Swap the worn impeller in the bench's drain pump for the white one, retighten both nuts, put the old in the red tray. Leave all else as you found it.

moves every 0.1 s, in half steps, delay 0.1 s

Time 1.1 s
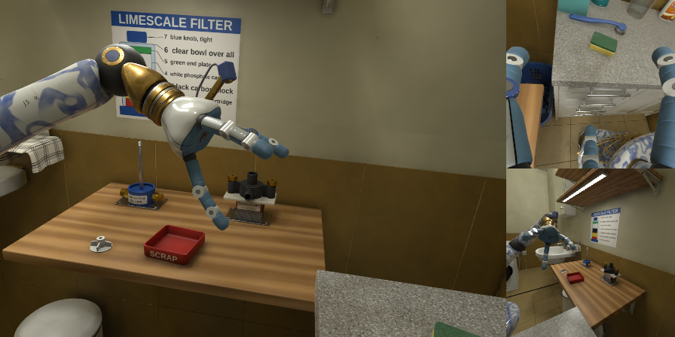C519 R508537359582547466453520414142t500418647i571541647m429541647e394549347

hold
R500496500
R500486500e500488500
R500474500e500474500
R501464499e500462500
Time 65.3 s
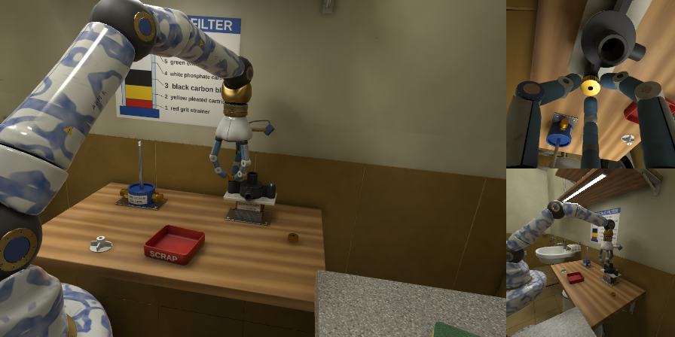C519 R496572459500600500469500405027t500479647i519511647m482511646e454493391

R500498500498498501500t500503500i497499500m502499500
R500498500498496501500t500506500i495498500m504498500
Ri495497500
R499500498500496500500t500500499i495497500m504498500
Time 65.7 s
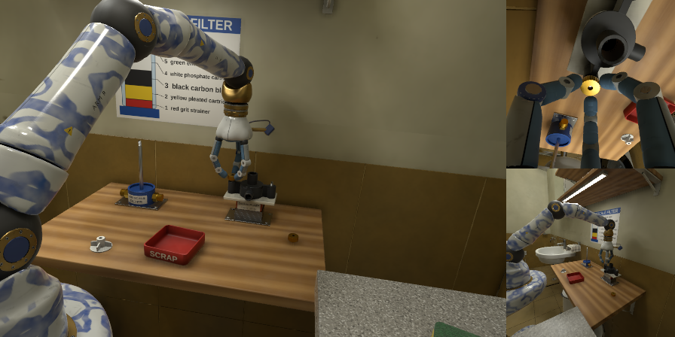C519 R496572459500600500470500405023t500481647i517510647m483510647e454494391

Rt500508496i492495495m508496496
R500500500500496500500t500521489i477486484m522487485
R500500500500482500500t500531481i466481471m533481473
R500500500500462500500t500533479i464479469m535480470
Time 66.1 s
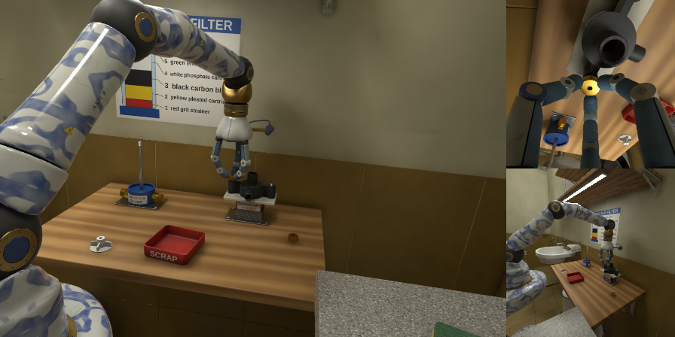C519 R496572459500600500472500404019t500482647i515509646m485508646e455493391

R497500499500432500500
R498506501498408501500t500527482i466481470
R498506501499396503500i466480469m533481470
R498506501499394503500e523502488
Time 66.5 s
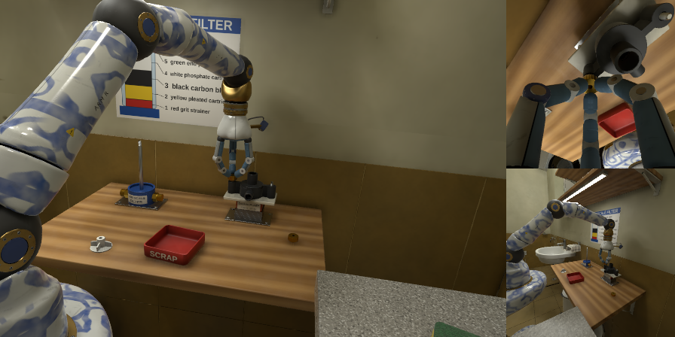C519 R497571459501600500528500404010t500488644i512507645m488507644e457493389

R497506499499394503500i466480470m533481471
R497506499499394503500
R497506499499394503500
R497506499499394503500t500526483i467481471m532482472
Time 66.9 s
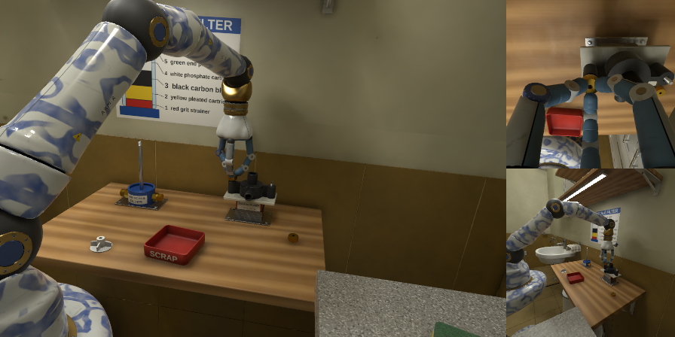C519 R497571459501600500583499444010t500488644i512507645m488507645e460493387

R497506499498392504500
R497506499498392504500t500525483i468481472m531482473
R497506499498394504500t500524484i468481473m531482474e524506490
R496506498499394503500i469482474m530483474
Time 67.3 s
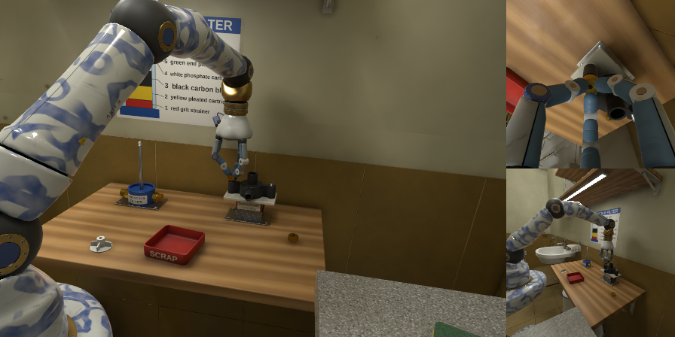C519 R497571459501600500596499529010t500488644i512507645m488507645e465494385

R496506498498394504500t500523485i470482475m530483475
R496506498498394504500m529483476
R496506498498394504500
R496506498498394504500
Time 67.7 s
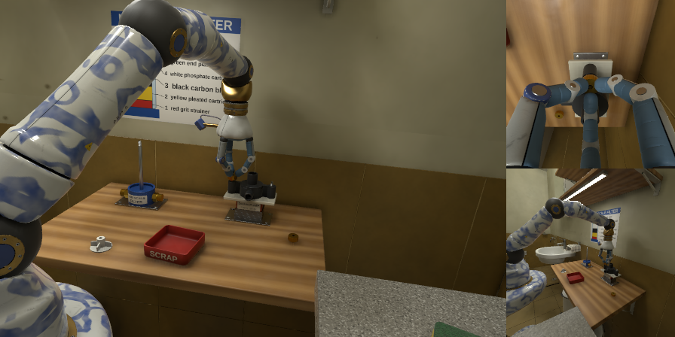C519 R497571459501600501548499588010t500488644i512507645m488507645e469494383

R496506498497394502500i471482476
R498506497498394501500e525512492
R498506497498394504500t500522486i471483477m528484477
R498506497498392504500
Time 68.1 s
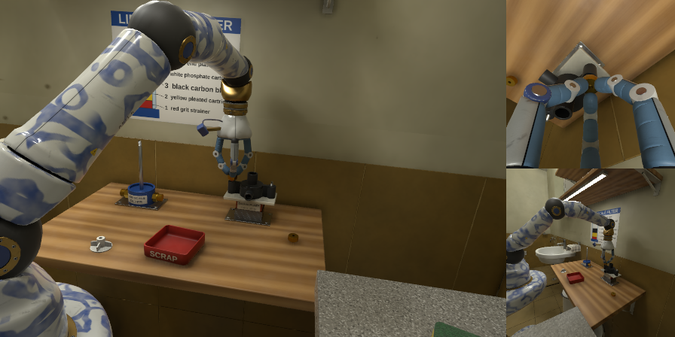C519 R496571459501600501472499596010t500488644i512507645m488507645e473496382

R498506497498392501500
R498506497498394501500
R499506498497394502500m528484478
R499506498497394502500i472483477
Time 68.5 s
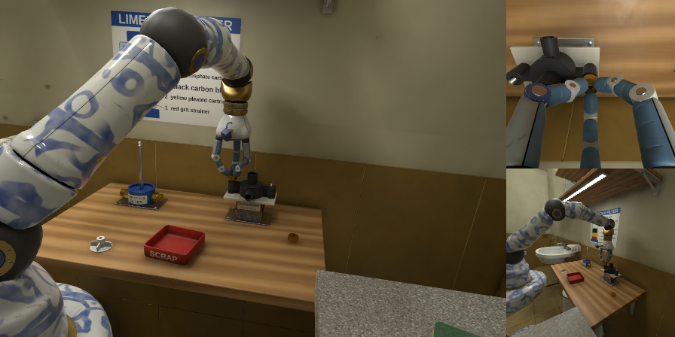C519 R496570459500600501412500547010t500488645i512507645m488507645e477498381

R499506498498394501500e525516494
R499506498498394501500
R499508498498394501500
R499508498499394503500t500521487i472484478m527485479
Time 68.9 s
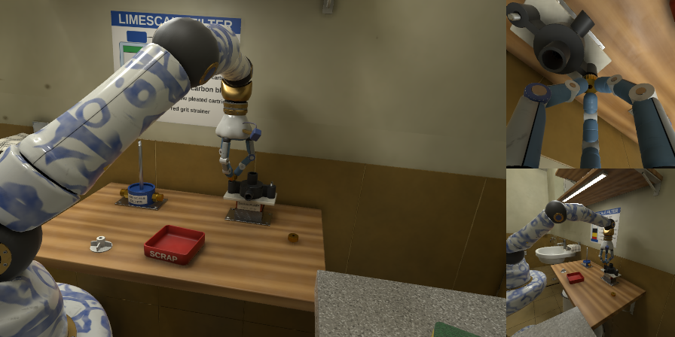C519 R496570459500600500402500480010t500488645i512507645m488507645e480501380

R499508498499394503500
R499508498498396501500
R500508500498412501500
R500508500498432501500e518518499
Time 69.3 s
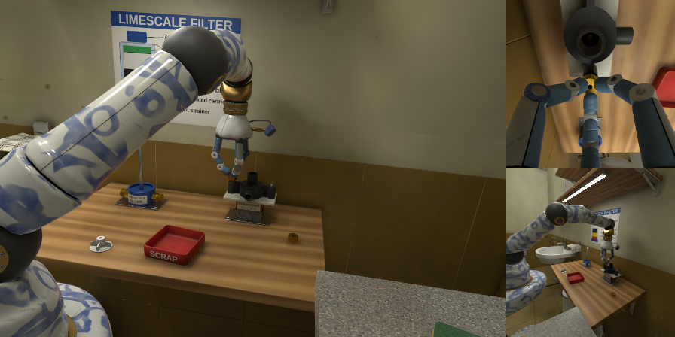C519 R496570459500600500451500413010t500488645i512507645m488507645e484504379

R500508500498460501500
hold
hold
hold
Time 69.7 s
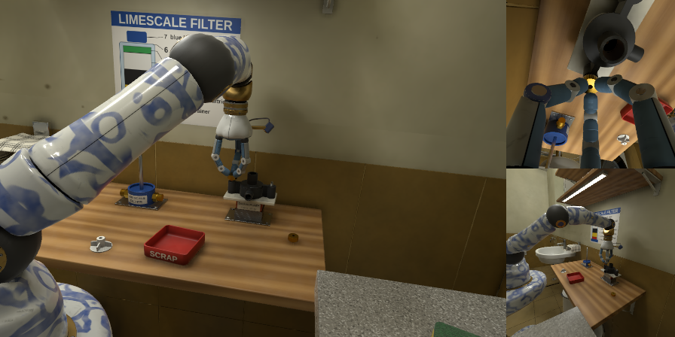C519 R496570459500600500473500404010t500488645i512507645m488507645e486505379

R497504499t500518489i475485481m524486482
Rt500507495i487492491m512493492
R500502500t500494501i502501500m498501500
R500500500500504500500t500490502i508504502m492505502
R500500500500518500500t500489503i509506502m491506503
R500500500500538500500t500489503m492505502
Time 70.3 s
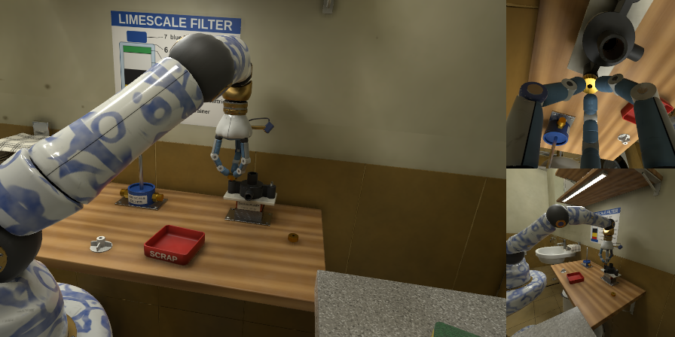C519 R496570458500600500471500404019t500482645i515508646m485509645e486505379

R500500500500560500500i503502501m497502501
R500500500502576499500t500499500
R498502501502584499500t500502500
R500504500500584500500
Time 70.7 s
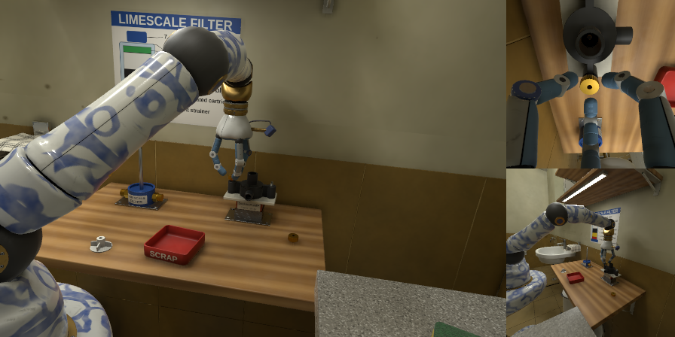C519 R496571459500600500425500434032t500475647i520512647m480512647e483502379

R500508500499568498500
R500510500499548498500
R500506500500526500500
hold
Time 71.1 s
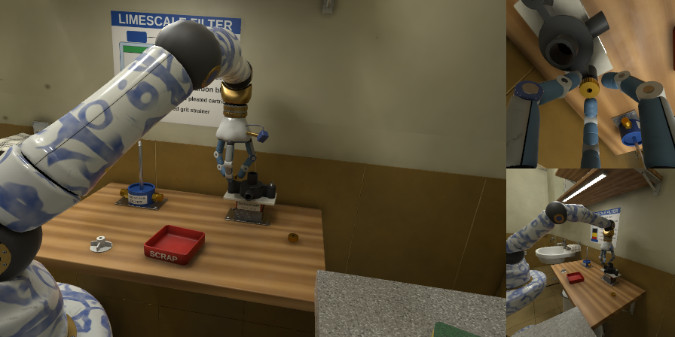C519 R496572459500600500405500467030t500477647i520512647m480512647e481501380

hold
R500500500500500500500t500504500i497498500m503498500
Rt500506500i495497500m505497500
Rt500506500i495497500
Rt500506499i495497499m505497499
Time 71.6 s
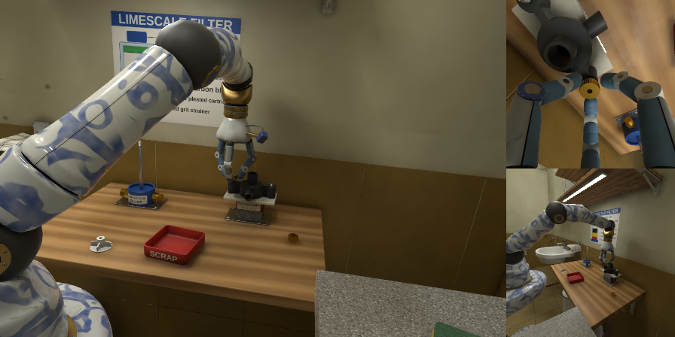C519 R496572459500600500405500468025t500480647i518510647m482511647e481501380

Rt500504498i496498498m504497498
Rt500509495i489494494m511493494
Rt500515493i483490490m518490490
Rt500517492i481489489m520488488
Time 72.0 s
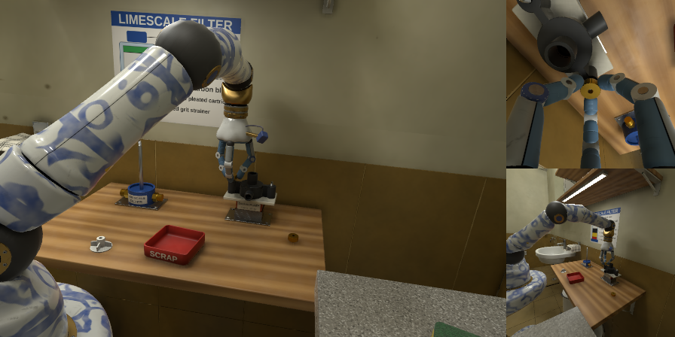C519 R496572459500600500405500468020t500482647i515509646m484509647e481501380

Rt500516492
R497498499500498500500
R498498501500492500500
R498496501500478500500t500517491i481489488
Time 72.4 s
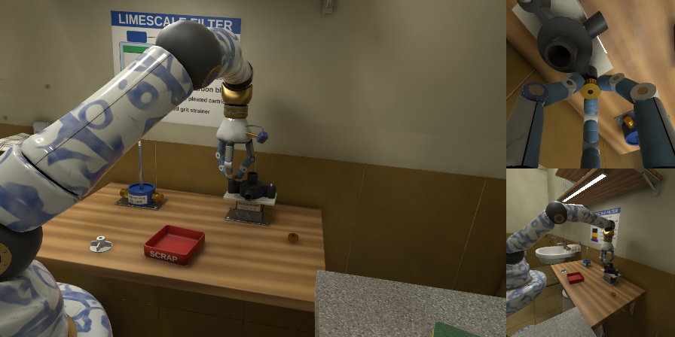C519 R496572459500600500405500467018t500483647i515508646m485509646e481501380

R498496501500462500500i480489487m521488487e511508495
R498496501500438500500
R498498501501418502500
R497498499501410502500m520487487
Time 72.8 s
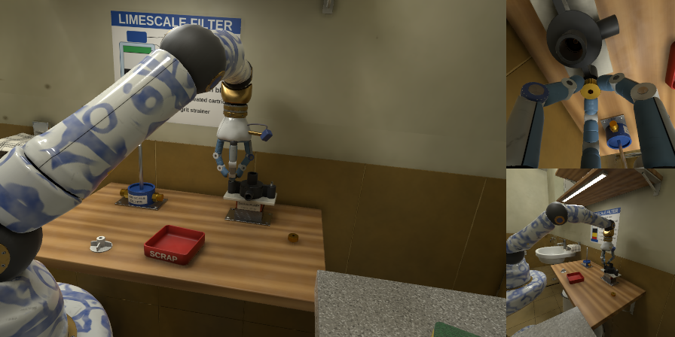C519 R496572459500600500424500435018t500483646i515508646m485509646e484503379

R497498499499412503500
R498496501498432501500
R498496501500458500500
R498498501500480500500
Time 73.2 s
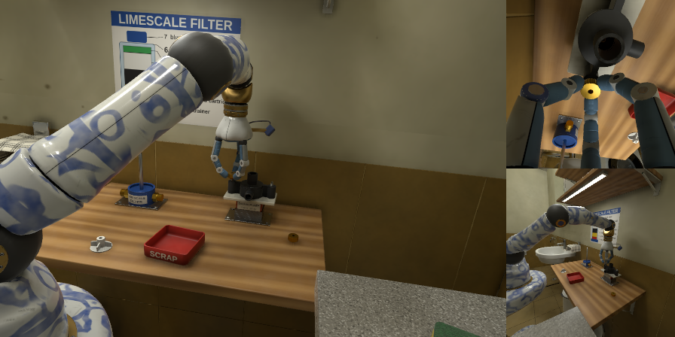C519 R496571459500600499467499406018t500483646i515508646m485509646e485505379

hold
hold
hold
R496482500503504501500
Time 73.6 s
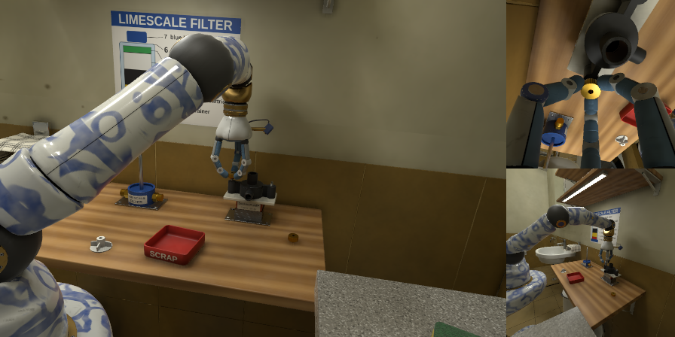C519 R496571459500600499475499403018t500483646i515508646m485509646e486505379

R491468501502512499500
R478474502500538500500
R465490505500564500500e481486504
R461506505499584498500e480486505
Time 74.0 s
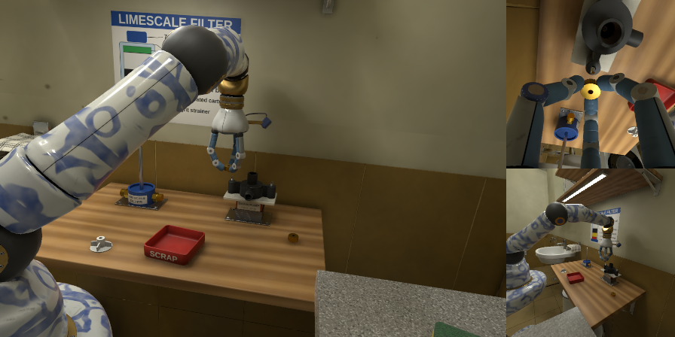C519 R493567459500600500457500410018t500483646i515508646m485509646e483503379

R459516506500596500500
R459524506502602499500
R464528506501604497500
R467532504500604500500
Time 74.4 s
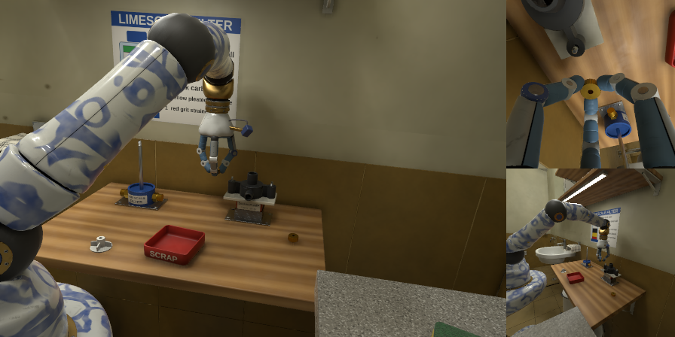C519 R483572461501600500405501470018t500483646i515508646m485509646e476498381

R470534504500604500500
R472536503500604500500
R472536503502602499500e479496512
R476538503501602497500e481498514
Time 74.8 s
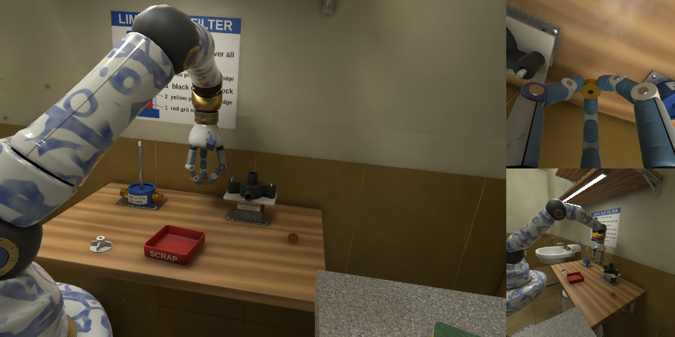C519 R477579462500600500407500536018t500483646i515508646m485509646e472496383

R480542502499604498500
R483542503500604500500
R487544501502600499500
R493544500502590499500t500517491i480489488m520486487
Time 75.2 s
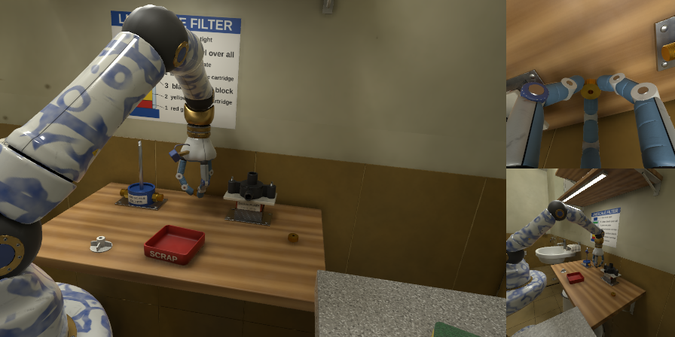C519 R473589462500600500467500594018t500483646i515508646m485509646e466496388

R495542499500576500500
R497536499500548500500
R500526500500522500500
R500514500
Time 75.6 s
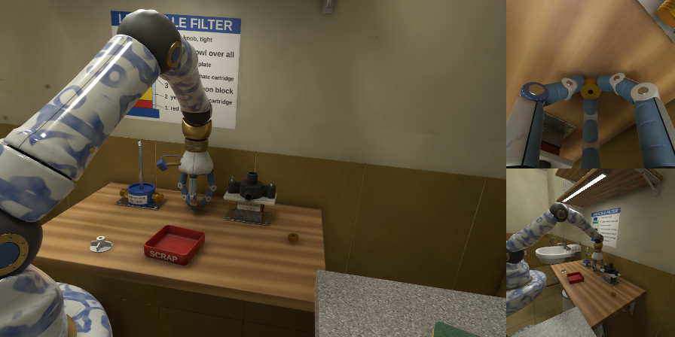C519 R472598462500600500505500600018t500483646i515508646m485509646e464498391

hold
hold
hold
Rt500513494i485491492m516490491
Rt500505498i495497498m506496497
